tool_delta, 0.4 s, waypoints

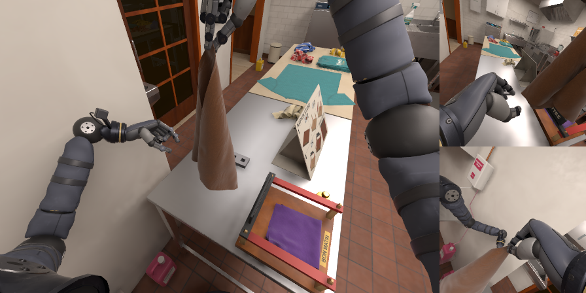R -14 92 349, -41 91 -4, -90 -42 -10, 0, tips 14 41 125, 17 51 126, 6 45 62, -10 43 56, -22 42 51. L -153 397 407, 78 56 -30, -43 11 -90, 16, tips 15 -25 124, 15 -68 125, 6 -43 74, -10 -40 67, -21 -39 59. Base. Head 14 45. Camera 696, 0 71 71, 100 0 0

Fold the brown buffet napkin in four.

R506498495500508483500t502514495i502487495m500500500r500500500l501499500 L509491514502525485501t500500499i500499500m500500500r500500500l500500500 B500500500
